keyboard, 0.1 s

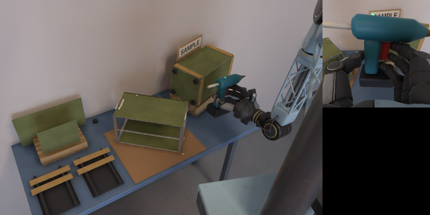R 295 794 1007, -58 9 81, 82 11 57, 54, tips 0 -40 176, 30 39 178, 0 38 178, -30 16 178. Base. Camera 986, 2 65 76, 100 -3 0

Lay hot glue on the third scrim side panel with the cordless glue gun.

> f17 s1 i1 e4 l2 x15
